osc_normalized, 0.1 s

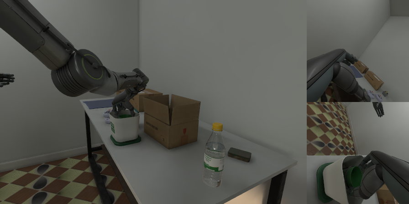R 736 -356 128, 40 -4 -91, 10 100 0, 45, tips 18 12 148, 18 97 149, 8 53 75, -12 51 67, -26 50 61. L 662 364 291, 55 -82 -17, -82 -50 -29, 114, tips 18 13 147, 25 -124 148, 5 -124 149, -15 -125 145, -33 -123 122. Camera -63 -742 407, 94 27 -22, 28 -96 2

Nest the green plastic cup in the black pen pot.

[0.000, 0.000, 0.000, 0.000, 0.000, 0.000, 0.47, -0.001, -0.037, 0.000, 0.000, 0.031, 0.000, 0.000, 0.000, 0.000, 0.000, 0.000, 0.000, 0.000, 0.000, 0.000, 0.000, 0.000, 0.000, 0.000, 0.000, 0.000, -1.00, 0.000, 0.000, 0.000, 0.000, 0.000, 0.000, 0.000, 0.000, 0.000, 0.000, 0.000, 0.000, 0.000, 0.000, 0.000]
